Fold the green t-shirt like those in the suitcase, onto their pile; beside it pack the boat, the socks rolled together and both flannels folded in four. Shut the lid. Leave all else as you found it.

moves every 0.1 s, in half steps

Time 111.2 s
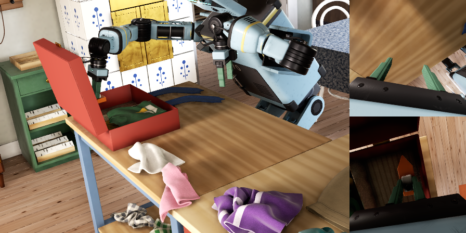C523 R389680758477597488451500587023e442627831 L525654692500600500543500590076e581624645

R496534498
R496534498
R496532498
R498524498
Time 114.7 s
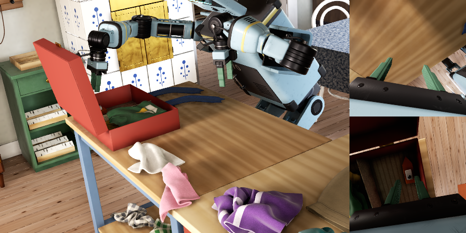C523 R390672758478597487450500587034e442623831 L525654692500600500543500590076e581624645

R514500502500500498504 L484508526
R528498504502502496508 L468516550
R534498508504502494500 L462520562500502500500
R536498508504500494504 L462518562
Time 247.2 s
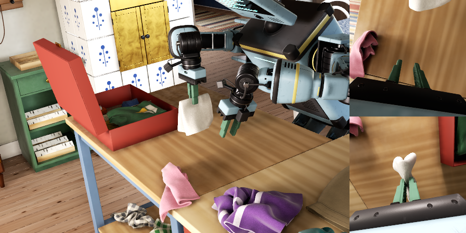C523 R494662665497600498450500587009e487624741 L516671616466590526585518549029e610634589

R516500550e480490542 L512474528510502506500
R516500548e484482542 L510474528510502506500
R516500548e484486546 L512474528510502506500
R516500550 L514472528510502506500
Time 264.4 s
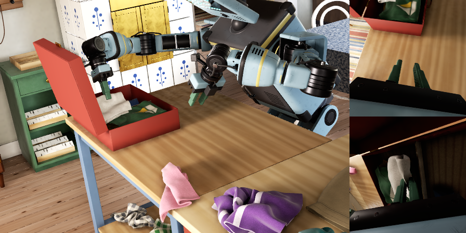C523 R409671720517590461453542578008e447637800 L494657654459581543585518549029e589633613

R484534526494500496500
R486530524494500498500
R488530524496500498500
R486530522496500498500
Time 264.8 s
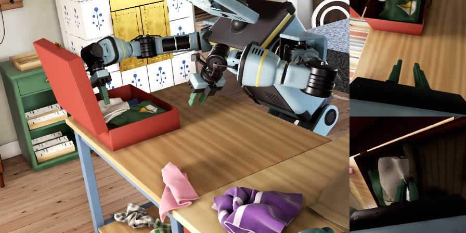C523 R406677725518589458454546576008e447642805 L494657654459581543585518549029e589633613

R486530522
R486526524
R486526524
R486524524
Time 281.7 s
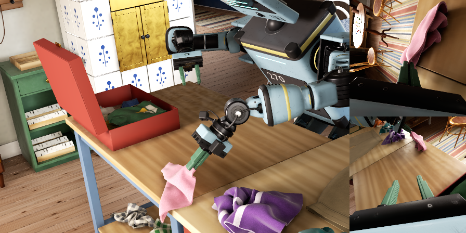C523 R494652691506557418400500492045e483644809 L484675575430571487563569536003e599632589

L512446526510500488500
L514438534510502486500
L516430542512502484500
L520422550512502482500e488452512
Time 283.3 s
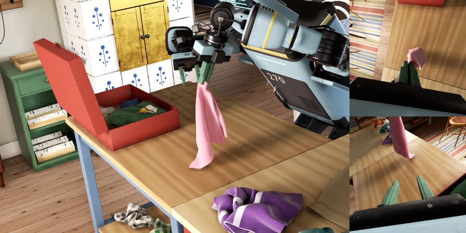C523 R494652691506557418400500492045e483644809 L501625618466593512584525549002e590605600

L524462560506500490500
L522466558506500490500
L522468556506500490500
L522474550506500492500
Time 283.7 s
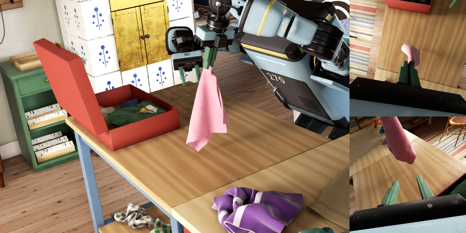C523 R494652691506557418400500492045e483644809 L506618630473595516585517549002e589600604

L520478546506500492500
L518480542504500494500
L514484536502500494500
L508492522502500496500
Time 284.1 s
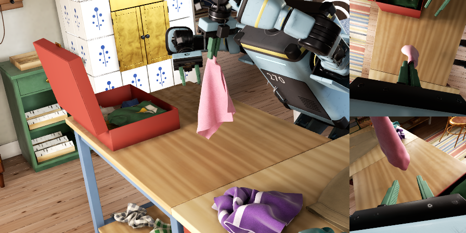C523 R494652691506557418400500492045e483644809 L511613640477596518586511550002e588597606

hold
L502500500
hold
hold
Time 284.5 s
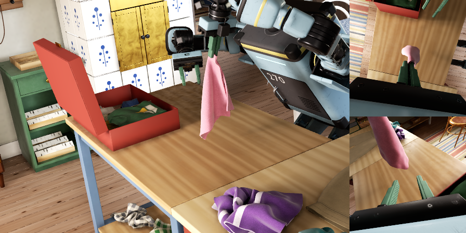C523 R494652691506557418400500492045e483644809 L511613641478596519586510550002e587597606

hold
hold
hold
hold
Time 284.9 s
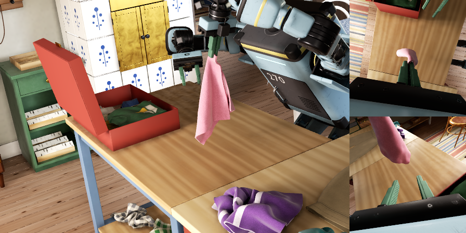C523 R494652691506557418400500492045e483644809 L511613641478596519586510550002e587597606

hold
hold
hold
hold
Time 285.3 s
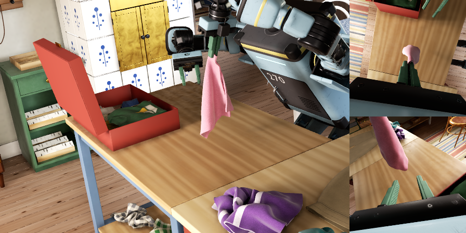C523 R494652691506557418400500492045e483644809 L511613641478596519586510550002e587597606

hold
hold
hold
hold
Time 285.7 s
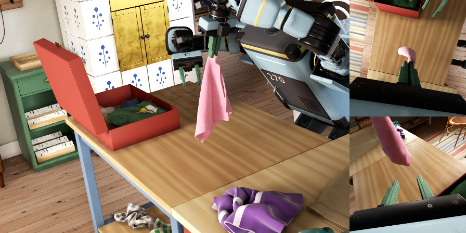C523 R494652691506557418400500492045e483644809 L511613641478596519586510550002e587597606

hold
hold
hold
hold
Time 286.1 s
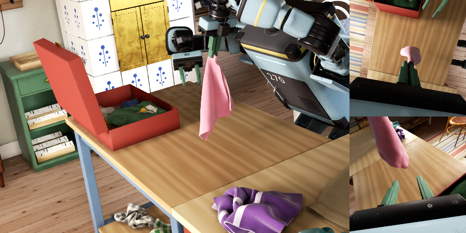C523 R494652691506557418400500492045e483644809 L511613641478596519586510550002e587597606

hold
hold
hold
hold
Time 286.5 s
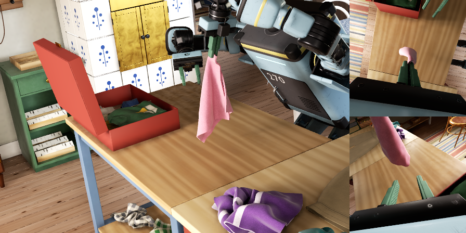C523 R494652691506557418400500492045e483644809 L511613641478596519586510550002e587597606

hold
hold
hold
hold
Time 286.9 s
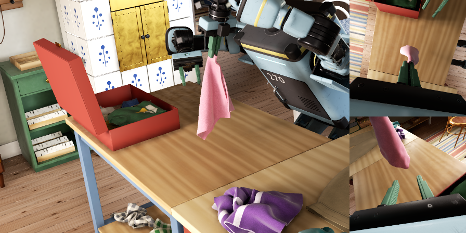C523 R494652691506557418400500492045e483644809 L511613641478596519586510550002e587597606

hold
hold
hold
hold
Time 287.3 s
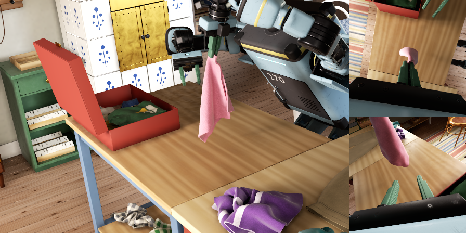C523 R494652691506557418400500492045e483644809 L511613641478596519586510550002e587597606

hold
hold
hold
hold
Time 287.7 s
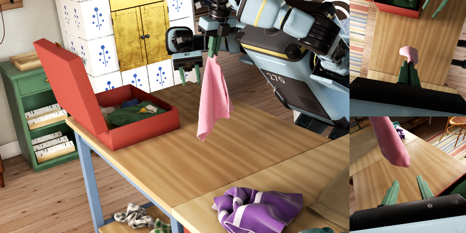C523 R494652691506557418400500492045e483644809 L511613641478596519586510550002e587597606

hold
hold
hold
hold
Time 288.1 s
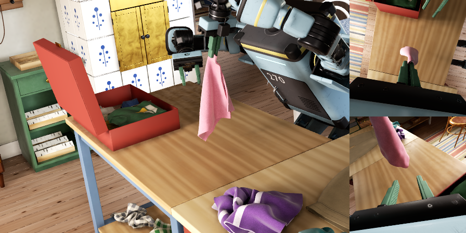C523 R494652691506557418400500492045e483644809 L511613641478596519586510550002e587597606

hold
hold
hold
hold
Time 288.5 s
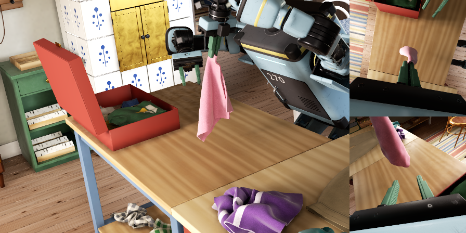C523 R494652691506557418400500492045e483644809 L511613641478596519586510550002e587597606

hold
hold
hold
hold
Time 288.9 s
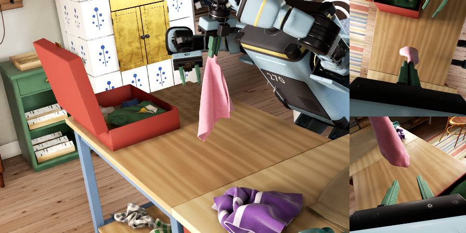C523 R494652691506557418400500492045e483644809 L511613641478596519586510550002e587597606

hold
hold
hold
hold
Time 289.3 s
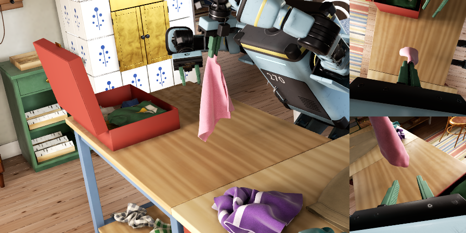C523 R494652691506557418400500492045e483644809 L511613641478596519586510550002e587597606

hold
hold
hold
hold
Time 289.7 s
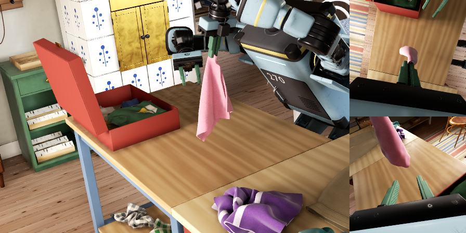C523 R494652691506557418400500492045e483644809 L511613641478596519586510550002e587597606

hold
hold
hold
hold
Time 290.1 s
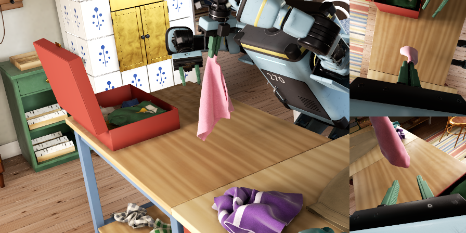C523 R494652691506557418400500492045e483644809 L511613641478596519586510550002e587597606

hold
hold
L498500502504486498500e504492502
L496500502508472494500
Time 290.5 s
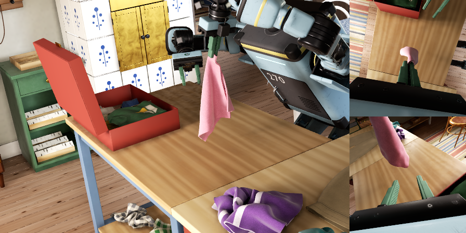C523 R494652691506557418400500492045e483644809 L511613641478596519586510551002e588597606

L496500502510466494500
L494500504510466494500
L496498504510466494500e492508500
L496498504512466494500
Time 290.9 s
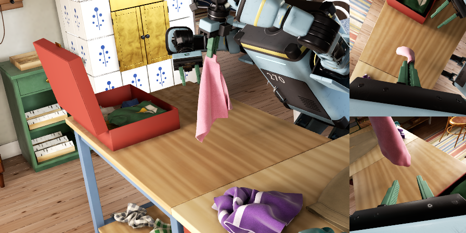C523 R494652691506557418400500492045e483644809 L510613641477595520571502571002e587596607

L496500504512466492500
L496500502510466492500
L494500504510466492500
L494500504510466494500
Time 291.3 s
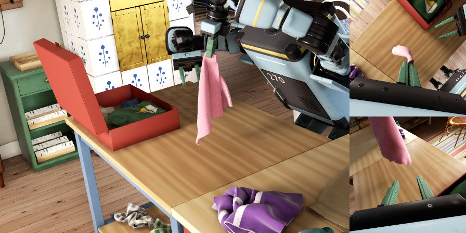C523 R494652691506557418400500492045e483644809 L509613642477595522547491588002e586597607

L496500504510466494500
L496500504510466492500e494508498
L496500504510466492500
L494502504510468492500
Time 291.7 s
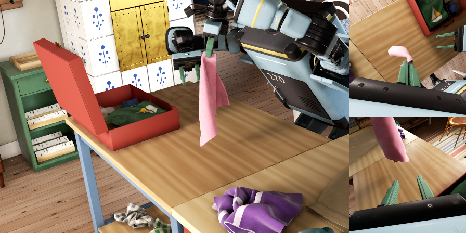C523 R494652691506557418400500492045e483644809 L508613643477594524523482596002e585597607

L496500502510468492500
L496498502510466492500
L496500504512466492500
L496500504512466492500
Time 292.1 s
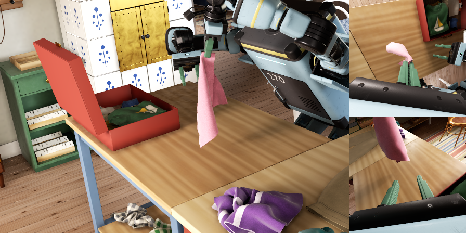C523 R494652691506557418400500492045e483644809 L507613644476594525501475597002e585597607

L496500502510466492500e494508498
L496498502510466492500
L494500504510468492500
L496500504510468492500
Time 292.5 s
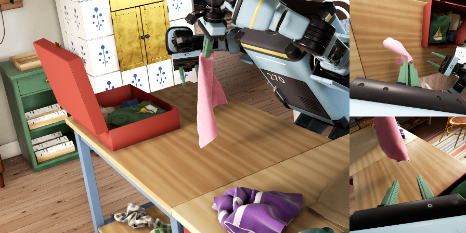C523 R493652691506557418400500492045e483644809 L506613644476593527472467590002e584598607

L496500504510466490500
L496500504512466490500
L494500504512468492500
L496500504510468492500e494508498
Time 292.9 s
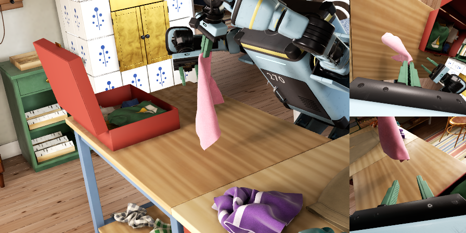C523 R493652691506557418400500492045e483644809 L505613645476593529449463577002e584597608

L496500504510466490500
L496500504512466490500
L496500502512468490500
L496500502510468490500
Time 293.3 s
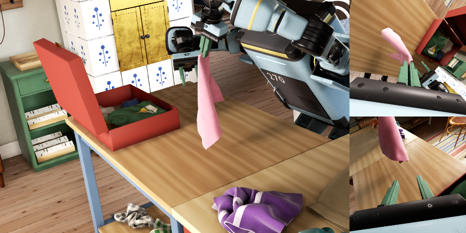C523 R493652691506557418400500492045e483644809 L504613646475592530429462559002e583598608

L494500504510468490500
L494500504510466490500
L496500502512466490500e496508498
L496500504512468490500
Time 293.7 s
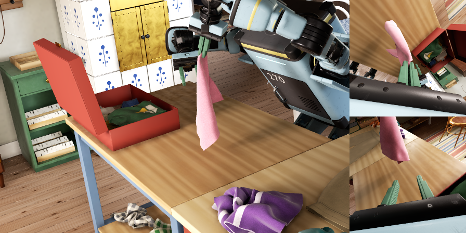C523 R494652691506557418400500492045e483644809 L503613647475592531414464536002e583598608

L496500502510468490500
L496498504510468490500
L496500504512468488500
L496502504512468488500
